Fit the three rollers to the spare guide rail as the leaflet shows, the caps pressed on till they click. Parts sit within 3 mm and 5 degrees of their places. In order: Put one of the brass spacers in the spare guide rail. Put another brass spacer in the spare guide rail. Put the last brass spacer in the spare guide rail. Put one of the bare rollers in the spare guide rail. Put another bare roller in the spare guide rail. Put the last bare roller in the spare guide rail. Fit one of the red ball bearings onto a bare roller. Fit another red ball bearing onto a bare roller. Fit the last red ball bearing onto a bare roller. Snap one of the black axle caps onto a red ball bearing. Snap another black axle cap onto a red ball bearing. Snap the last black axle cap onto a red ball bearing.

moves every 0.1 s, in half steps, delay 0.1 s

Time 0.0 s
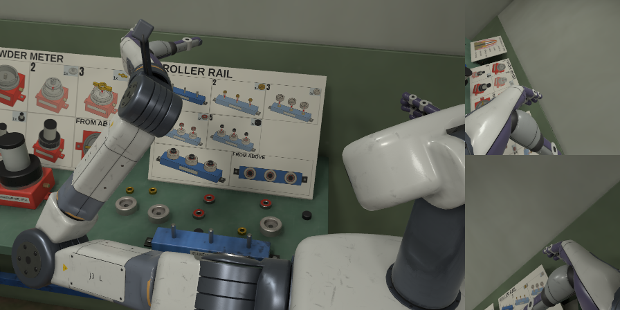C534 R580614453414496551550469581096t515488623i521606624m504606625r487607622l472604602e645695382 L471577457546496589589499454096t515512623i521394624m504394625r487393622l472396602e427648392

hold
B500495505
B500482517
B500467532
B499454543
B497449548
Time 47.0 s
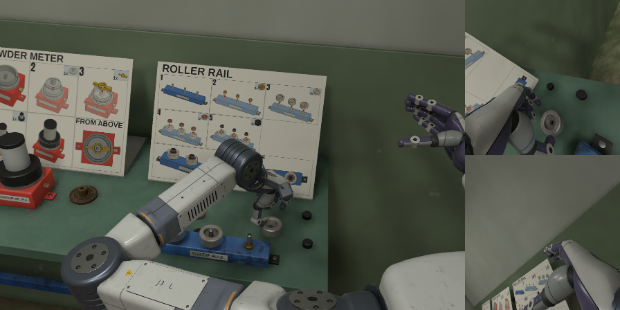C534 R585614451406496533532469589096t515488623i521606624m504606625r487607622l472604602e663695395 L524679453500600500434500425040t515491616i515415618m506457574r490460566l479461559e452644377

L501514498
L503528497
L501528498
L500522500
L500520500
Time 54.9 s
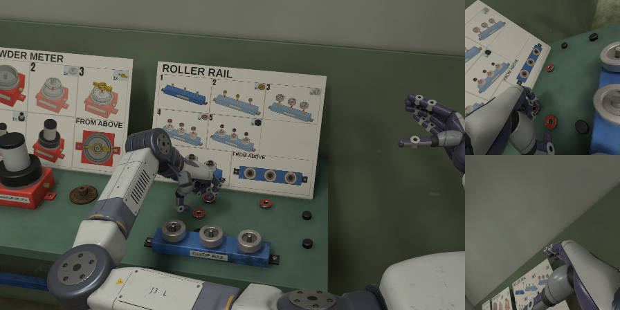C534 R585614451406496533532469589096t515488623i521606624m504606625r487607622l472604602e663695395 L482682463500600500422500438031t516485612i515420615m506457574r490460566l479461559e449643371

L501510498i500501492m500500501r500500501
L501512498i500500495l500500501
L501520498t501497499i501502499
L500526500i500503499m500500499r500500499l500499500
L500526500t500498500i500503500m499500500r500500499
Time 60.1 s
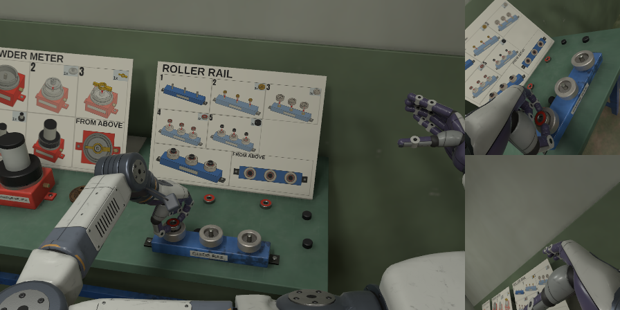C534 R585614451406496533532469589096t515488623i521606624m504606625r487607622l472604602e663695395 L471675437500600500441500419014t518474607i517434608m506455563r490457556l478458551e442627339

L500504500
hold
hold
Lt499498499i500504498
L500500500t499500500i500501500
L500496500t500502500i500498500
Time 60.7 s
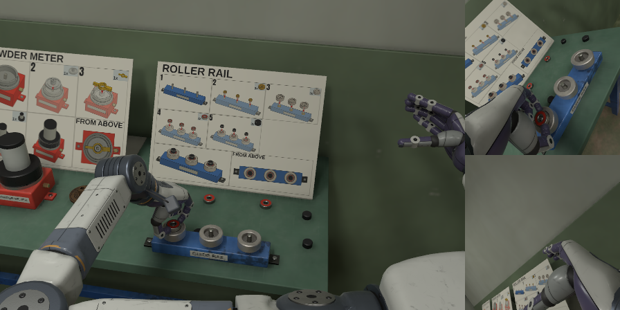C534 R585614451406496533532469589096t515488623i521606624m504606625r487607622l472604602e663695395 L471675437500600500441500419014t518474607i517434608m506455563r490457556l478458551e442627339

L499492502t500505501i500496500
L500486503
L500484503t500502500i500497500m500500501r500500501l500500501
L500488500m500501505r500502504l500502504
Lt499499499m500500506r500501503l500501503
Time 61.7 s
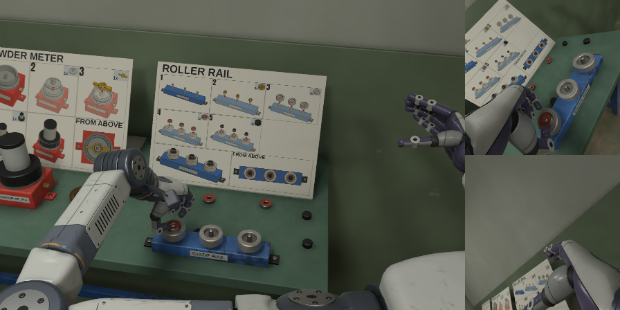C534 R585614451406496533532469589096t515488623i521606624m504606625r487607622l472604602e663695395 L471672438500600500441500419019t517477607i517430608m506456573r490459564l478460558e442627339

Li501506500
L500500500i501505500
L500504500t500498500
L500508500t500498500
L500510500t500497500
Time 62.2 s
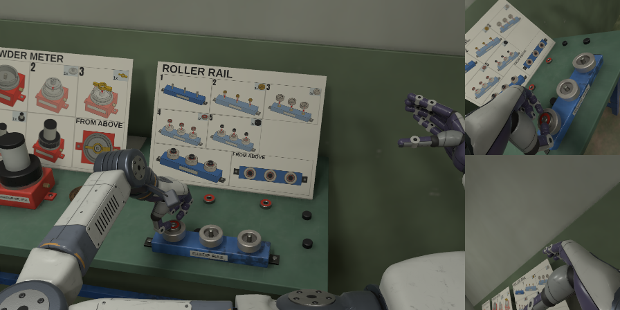C534 R585614451406496533532469589096t515488623i521606624m504606625r487607622l472604602e663695395 L471673438500600500441500419009t517471607i518438608m506456574r490460566l478461559e442627339

L500512500t500500499i500501499
L500512500t500498498i500504498m500500498r500500498l501499499
L500510500t500498500i499500500m499500500r499500500l501500500
L500508500i500499500m500500501
Lm500500501r500500501l500500501
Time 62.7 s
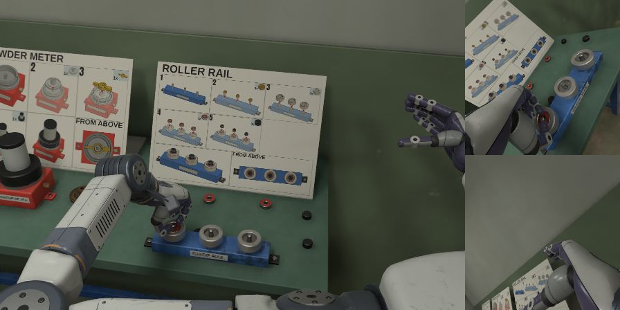C534 R585614451406496533532469589096t515488623i521606624m504606625r487607622l472604602e663695395 L471676438500600500441500419006t517468606i518439607m506457574r490460566l479461559e442627339

hold
hold
L500496500t499513501i498486500
L500490503t499515500i497483500
L504472514501502498500t499512501i498488500
L512458529501504498500t500503499i500498500
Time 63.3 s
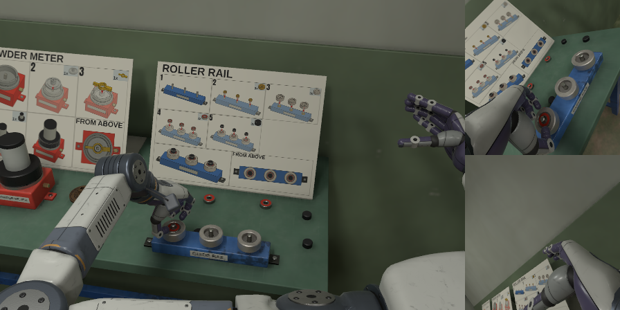C534 R585614451406496533532469589096t515488623i521606624m504606625r487607622l472604602e663695395 L471673439500600500441500419026t516481607i516423607m506456574r490460566l479461560e442628341

L525466558500508500500
L535486582499510502500t500499499
L541504597500512500500
L541516597500512500500e529534611
L539524590500512500500e534526599
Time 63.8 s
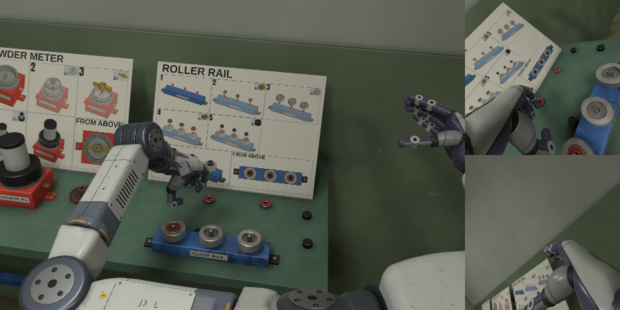C534 R585614452406496533533469589096t515488623i521606624m504606625r487607622l472604602e662695395 L480670459500600500434500425025t516481606i517425608m506456574r490460566l479461560e446638365

L537532586502512501500
L533544575502512501500
L526550562502510501500
L516544537
L506534515500502500500
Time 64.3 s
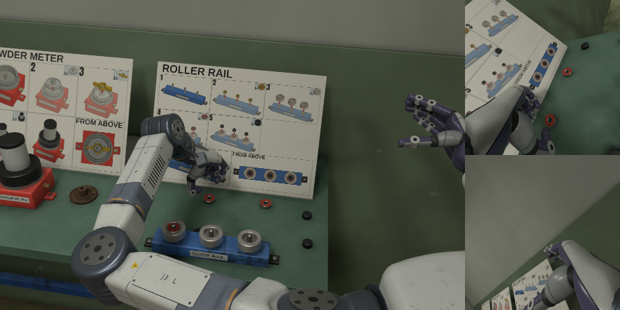C534 R585614452406496533533469589096t515488623i521606624m504606625r487607622l472604602e662695395 L488681477500600500427500432025t516481606i517425608m506456574r490460566l479461560e455645383

L500518503
hold
L500502500
hold
hold
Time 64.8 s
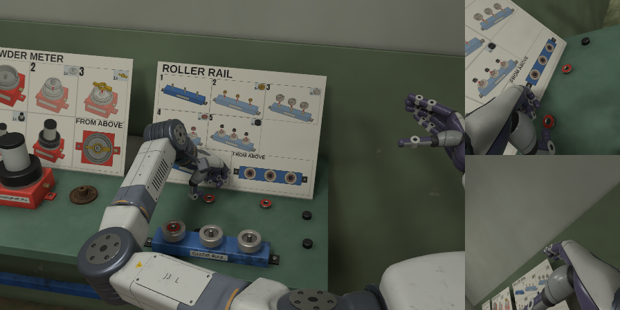C534 R585614451406496533533469589096t515488623i521606624m504606625r487607622l472604602e663695395 L488683477500600500427500432025t516481606i517425608m506456574r490460566l479461560e456646384

L500514497
L500528497
L500530500
L500524500
L500518500
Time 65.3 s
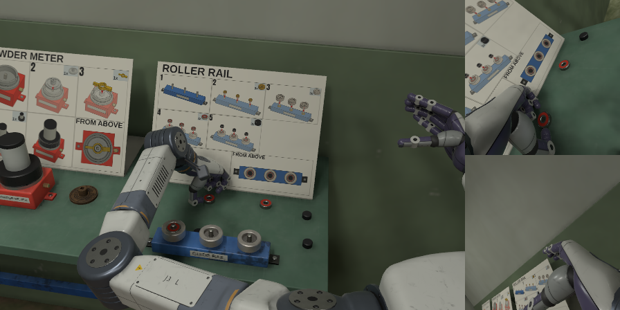C534 R585614451406496533532469589096t515488623i521606624m504606625r487607622l472604602e663695395 L488689477500600499427500432025t516481606i517425608m506456574r490460566l479461560e456648383

L500510500
L500504500
hold
hold
Lt501489500i501512500
hold
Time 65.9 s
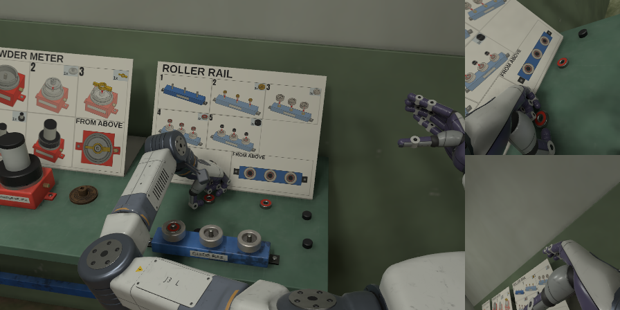C534 R585614451406496533532469589096t515488623i521606624m504606625r487607622l472604602e663695395 L488690477500600500427500432017t517476607i517431608m506456574r490460566l479461560e456648383

Li501512500
Lt500501500i500500499
Lt499504499i500502498m500500499r500500499l500500499
Lt500500498i501504497m500500497r500500497l500500497
L500494500t500498498i501505498l501500497
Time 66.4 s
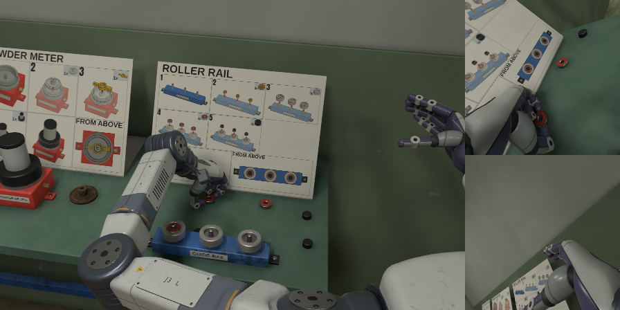C534 R585614451406496533532469589096t515488623i521606624m504606625r487607622l472604602e663695395 L488690477500600500427500432016t517477606i518435607m506457573r490460565l479461558e456648383

L500482500t501495499i501506499m500500497r500500497
L506466490503504500500t500495499i501506499m500500497r500500497l501499497
L516450472502510501500t500495499i501507498m500500497
L527442447500518500500i501508497m500500497r500500497
L538444427498522499500m500500497r500500497l500500498
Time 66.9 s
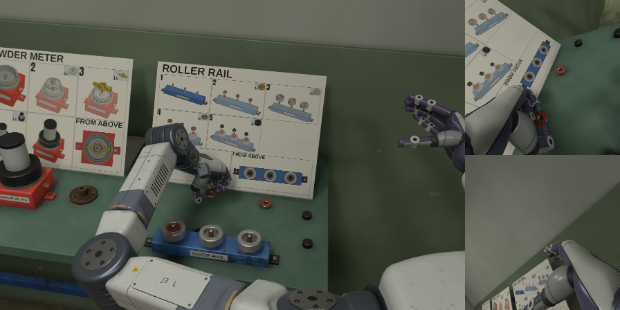C534 R585614451406496533532469589096t515488623i521606624m504606625r487607622l472604602e663695395 L491681471500600500422500437014t518474607i517434608m506456568r490460561l479460554e453645380

L545452412498526499500e473478454
L547460407500530500500m500500497r500499497l500500498e475476452
L550466404500530500500
L551470402498530499500
L549476405497528497500m500499498r499499499l500499499
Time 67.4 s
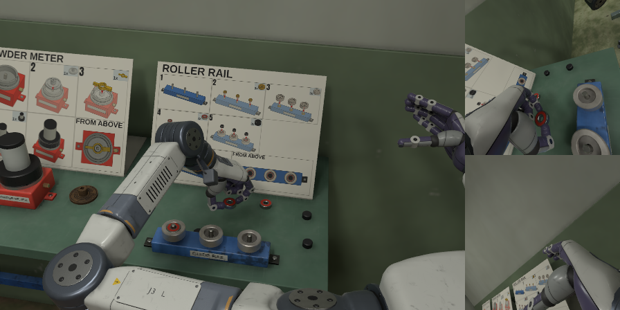C534 R585614451406496533532469589096t515488623i521606624m504606625r487607622l472604602e663695394 L505669444499600501408500461014t518474607i517434608m506456564r490459557l479460552e447640368

L545484412498524499500
L537494429498518499500
L526506454498510499500t499496498r500498499l500499500
L512512479
hold
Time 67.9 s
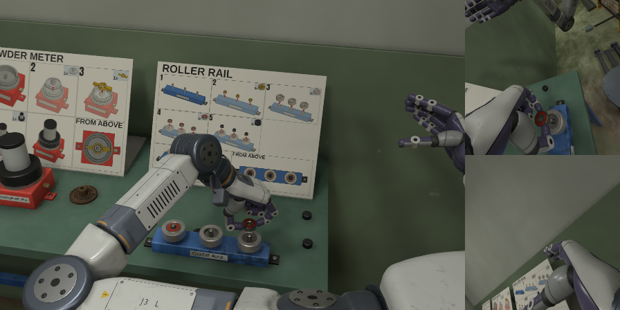C534 R585614451406496533532469589096t515488623i521606624m504606625r487607622l472604602e663695394 L512670431500600501404500471014t518474607i517434608m506455563r490457556l478458551e445638360

L501502498
hold
hold
L497508500
L497518500
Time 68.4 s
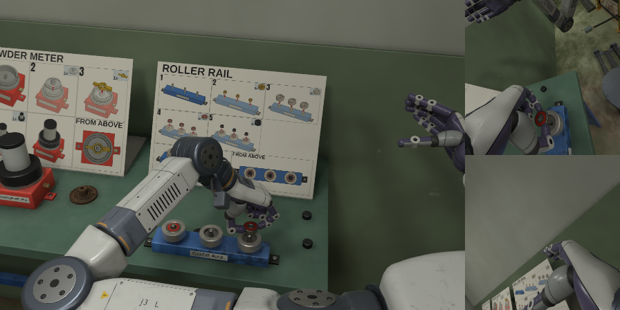C534 R585614451406496533532469589096t515488623i521606624m504606625r487607622l472604602e663695394 L511671431500600500404500471014t518474607i517434608m506455563r490457556l478458551e445638360

L500520500
L500516500
L500512500500502500500
L500512500
L500510500
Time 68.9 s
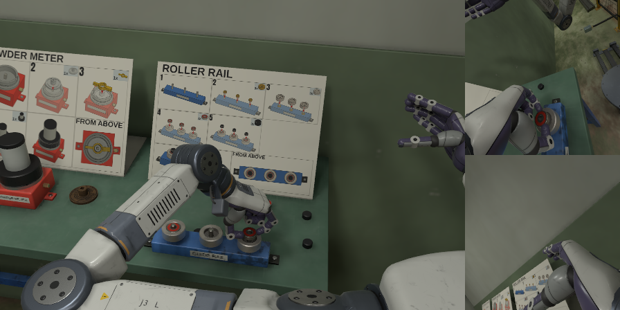C534 R585614451406496533532469589096t515488623i521606624m504606625r487607622l472604602e663695394 L511674431500600500404500472014t518474607i517434608m506455563r490457556l478458551e445639359

L500510500
hold
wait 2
Lt499498499i501504498
L500500500t499500500i500501500
L500496500t500502500i500498500
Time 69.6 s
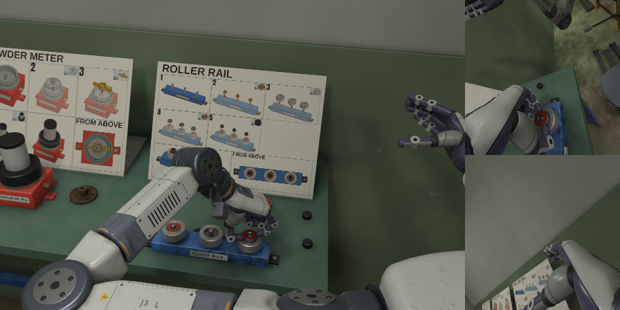C534 R585614451406496533532469589096t515488623i521606624m504606625r487607622l472604602e663695394 L511675431500600500404500472014t518474607i517434608m506455563r490457556l478458551e445639359

L502492501t500505501i500496500
L502486501i500496500
L500484500t500502500i500496500m500500501r500501501l500500501
Lt499499499i499498500m500501505r500502503l501502503
L500496500m500502507r500504505l500501503
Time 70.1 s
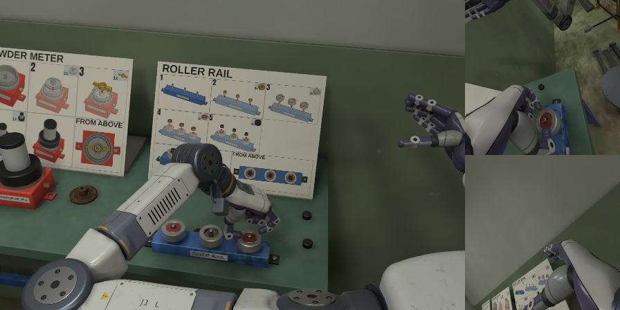C534 R585614451406496533532469589096t515488623i521606624m504606625r487607622l472604602e663695394 L512673431500600500404500472021t517478607i517429608m506456564r490458557l478459552e445638360

Li500500499m500501507r500502506l501502505
Lm500500506
Lm500499504r500500502l500500503
Lt501495499i500505500m500499503r500500504l500500503
L500498500r500500503
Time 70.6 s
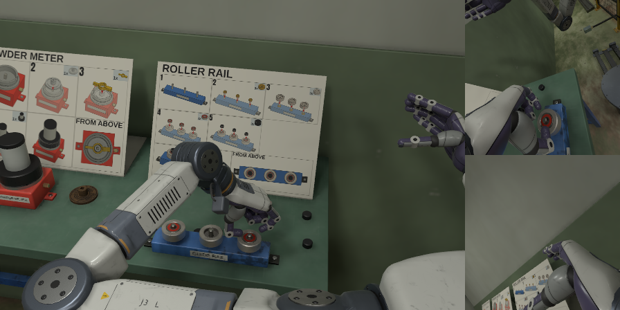C534 R585614451406496533532469589096t515488623i521606624m504606625r487607622l472604602e663695394 L512673431500600500404500472019t517477607i517430607m506456573r490460564l478460558e445639360

Lt501496500m500500501
Lt500498500i500505500
L500504500
L500508500t500498500i500504500
L500510500t500497500i500502500
